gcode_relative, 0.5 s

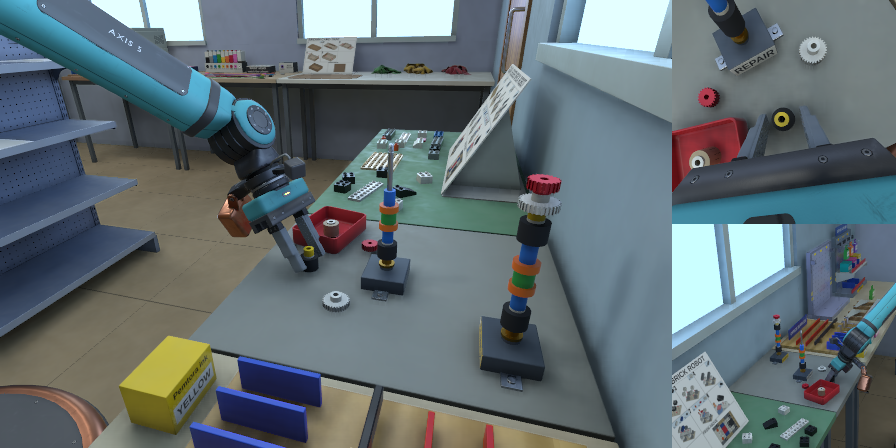R 517 408 23, 50 -14 -85, -28 -96 0, 43. Camera 725 -127 351, -26 87 -43, 96 28 -2

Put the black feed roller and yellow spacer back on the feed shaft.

G91 G1 X0.1 Y0.3 Z-0.2 A0.3 B0.4 C0.0 S24.4
